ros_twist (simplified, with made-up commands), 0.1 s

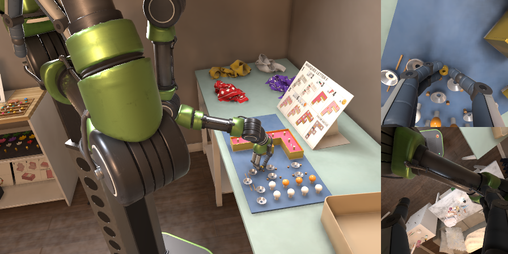R 234 -343 1599, 0 0 -100, 100 0 0, 126, tips 0 -75 146, 12 74 147, -12 74 147. L 375 371 826, 0 -2 -100, 48 88 -1, 10, tips 0 15 146, 12 -11 147, -12 -13 147. Base. Camera 624 -626 1736, -42 71 -56, 89 45 -9

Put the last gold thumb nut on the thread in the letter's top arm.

right_twist: {linear: {x: 0.000, y: 0.000, z: 0.000}, angular: {x: 0.00, y: 0.00, z: 0.00}}
right_gripper: {position: 0.126}
right_thumb: {thumb_x: 0.000, thumb_y: 0.000, thumb_z: 0.000}
right_index: {index_x: 0.000, index_y: 0.000, index_z: 0.000}
right_middle: {middle_x: 0.000, middle_y: 0.000, middle_z: 0.000}
left_twist: {linear: {x: 0.000, y: 0.000, z: 0.000}, angular: {x: 0.00, y: 0.00, z: 0.00}}
left_gripper: {position: 0.000}
left_thumb: {thumb_x: 0.000, thumb_y: -0.010, thumb_z: -0.005}
left_index: {index_x: 0.000, index_y: 0.000, index_z: 0.000}
left_middle: {middle_x: 0.000, middle_y: 0.000, middle_z: 0.000}
cmd_vel: {linear: {x: 0.000, y: 0.000}, angular: {z: 0.00}}
